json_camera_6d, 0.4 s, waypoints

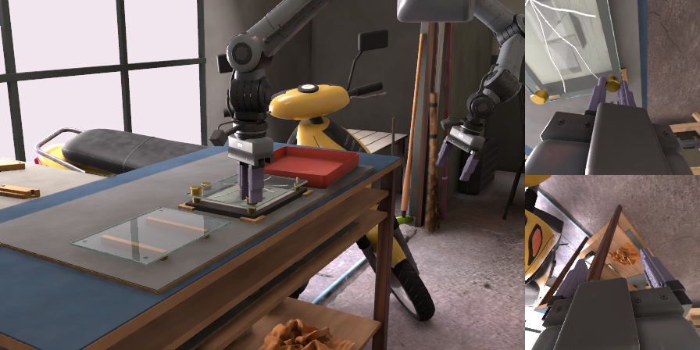R 578 -18 1750, -27 90 35, 43 44 -79, 94. L -24 41 1186, 0 97 25, 58 20 -79, 24. Base. Camera 1260, 0 -97 -25
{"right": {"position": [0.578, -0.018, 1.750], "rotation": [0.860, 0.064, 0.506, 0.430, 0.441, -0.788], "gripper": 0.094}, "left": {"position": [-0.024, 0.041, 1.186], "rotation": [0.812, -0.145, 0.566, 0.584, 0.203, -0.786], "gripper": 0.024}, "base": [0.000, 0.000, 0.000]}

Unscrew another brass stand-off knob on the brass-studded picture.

{"right": {"position": [0.578, -0.018, 1.751], "rotation": [0.860, 0.064, 0.506, 0.430, 0.441, -0.788], "gripper": 0.094}, "left": {"position": [-0.023, 0.040, 1.189], "rotation": [0.035, -0.254, 0.967, 0.999, 0.008, -0.034], "gripper": 0.000}, "base": [0.000, 0.000, 0.000]}
